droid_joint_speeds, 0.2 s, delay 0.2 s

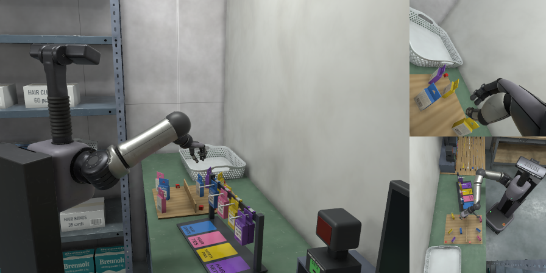R joints 126 35 46 97 -119 -58 95, 625 -164 225, 23 -9 -97, 90 -36 25, 14, tips 12 26 104, 20 52 106, 5 53 106, -8 34 55. Torso joints 821. Base. Camera -597 -968 721, 82 52 -26, 54 -84 1

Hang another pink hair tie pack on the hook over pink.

[-0.28, -0.52, 0.21, -0.33, 0.33, 0.02, -0.10, 0.83, 0.000, 0.000, 0.000, 0.000, 0.000, 0.000, 0.000, 0.000, 0.000, 0.000, 0.000, 0.000, -0.003, 0.000, 0.000, 0.00]
